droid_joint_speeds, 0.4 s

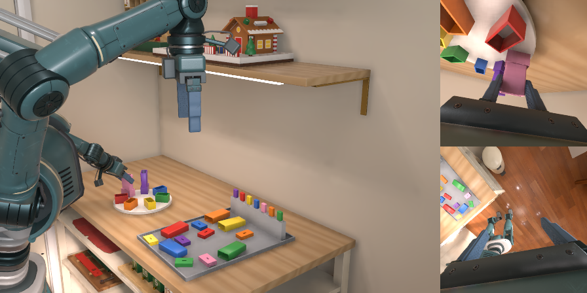R joints -16 144 43 78 -39 110 -153, 388 -283 540, 0 0 -100, 0 -100 0, 110. L joints 77 116 -113 109 -155 28 -100, 288 658 86, 54 46 -70, -64 77 0, 46. Torso joints 470. Base. Camera 245 -1128 737, 23 93 -28, 97 -24 -1

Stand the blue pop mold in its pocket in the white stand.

[0.00, 0.00, 0.00, 0.00, 0.00, 0.00, 0.00, 0.00, -0.10, 0.04, 0.14, 0.04, 0.12, 0.01, -0.09, 0.45, 0.000, 0.000, 0.000, 0.000]
